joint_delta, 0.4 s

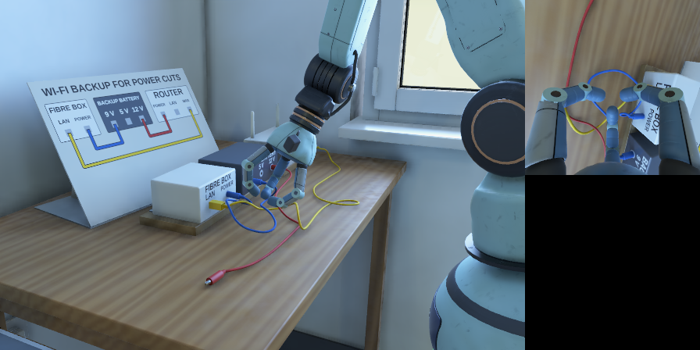R joints 27 12 136 74 36 -80, 361 -58 844, 36 37 -86, 92 -28 27, 24, tips 0 -20 133, 17 10 133, -17 10 133. Torso joints 185. Base. Camera 3 685 1144, 41 -86 -29, -90 -43 0

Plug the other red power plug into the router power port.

R341506496421500478501i500500500m500500500 B500500500
